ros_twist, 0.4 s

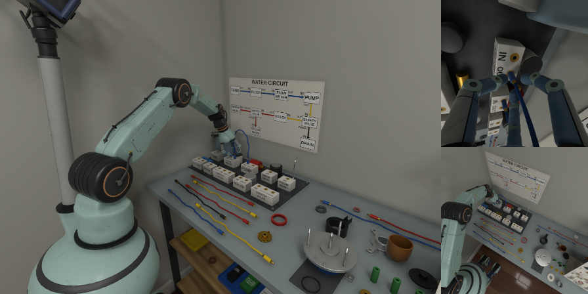R 668 193 86, 34 -13 -93, 89 -28 36, 25, tips 0 -21 147, 18 10 146, -18 10 146. Base. Camera -147 -632 590, 61 70 -38, 74 -67 -5

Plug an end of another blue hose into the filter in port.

twist: {linear: {x: -0.057, y: 0.020, z: 0.018}, angular: {x: 0.00, y: 0.00, z: 0.00}}
gripper: {position: 0.023}
thumb: {thumb_x: 0.000, thumb_y: 0.004, thumb_z: 0.000}
index: {index_x: -0.004, index_y: -0.002, index_z: -0.002}
middle: {middle_x: 0.003, middle_y: -0.002, middle_z: -0.002}
cmd_vel: {linear: {x: 0.000, y: 0.000}, angular: {z: 0.000}}
